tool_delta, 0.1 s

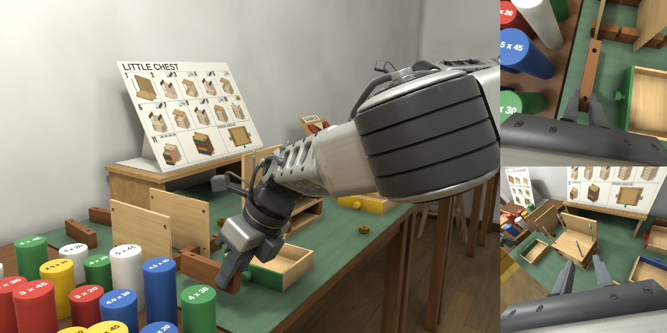R 265 143 1048, -82 58 -5, -6 0 100, 34. L -35 330 610, -42 88 21, 60 10 79, 17. Base. Camera 383, 0 23 97, 100 0 0

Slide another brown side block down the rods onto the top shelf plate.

R500500500 L530526462499500499483 B500500500
